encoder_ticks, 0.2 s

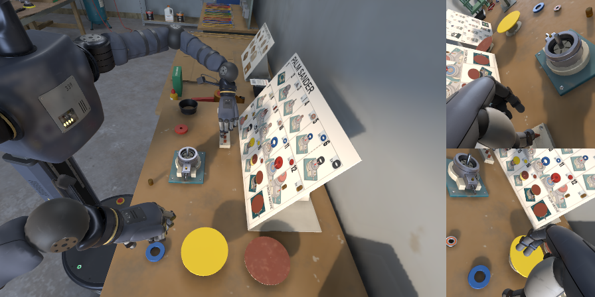R joints 71 76 -66 124 92 -60 -3, 443 -239 153, 0 0 -100, 64 77 0, 60, tips 15 9 124, 24 84 126, 6 84 125, -10 40 66, -22 39 59. L joints 87 62 -95 97 117 -56 -51, 517 237 86, 0 -1 -100, -24 97 -1, 16, tips 15 -25 125, 15 -69 126, 6 -44 74, -10 -40 66, -21 -39 59. Torso joints 681. Base. Camera 624 -430 656, -10 70 -70, 98 20 6
2860,2915,1298,3464,3092,1360,2013,60,15,9,124,24,84,126,6,84,125,-10,40,66,-22,39,59,3039,2748,967,3148,3374,1408,1467,16,15,-25,125,15,-69,126,6,-44,74,-10,-40,66,-21,-39,59,681,0,0,2048

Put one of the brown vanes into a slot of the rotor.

2860,2916,1298,3464,3093,1361,2012,60,15,9,124,24,85,126,6,85,125,-10,40,66,-21,39,58,3009,2734,974,3096,3391,1396,1397,10,15,-26,124,15,-67,125,6,-44,75,-10,-40,66,-21,-39,59,681,0,0,2048
